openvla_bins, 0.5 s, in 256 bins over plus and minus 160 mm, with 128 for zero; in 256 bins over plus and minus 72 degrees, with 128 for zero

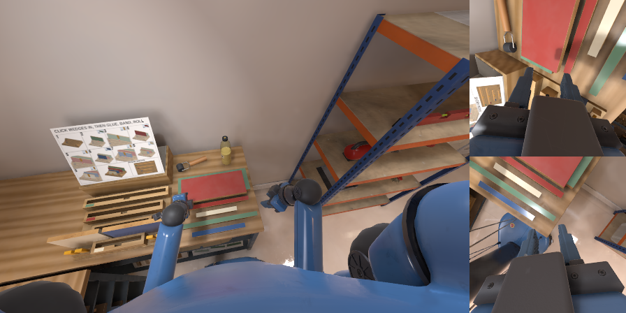R 131 172 694, -34 32 88, 60 -65 47, 36. L -226 202 800, -11 3 99, 15 99 -1, 48. Base. Camera 918, 0 -58 -81

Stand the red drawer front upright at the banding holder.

128 128 128 128 128 128 97 198 137 189 160 123 131 129 128 128 128
